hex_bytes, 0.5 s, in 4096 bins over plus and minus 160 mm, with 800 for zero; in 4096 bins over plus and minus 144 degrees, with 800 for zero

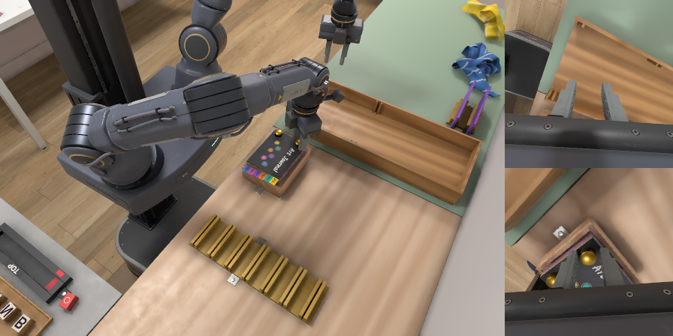R 132 759 665, 0 100 -1, 36 -1 -93, 29. L 242 656 894, 0 100 0, 97 0 -23, 33. Base. Camera 849, 0 80 60, 100 0 0

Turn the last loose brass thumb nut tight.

8027FD803802800748FFB800800800800800800B27800800800
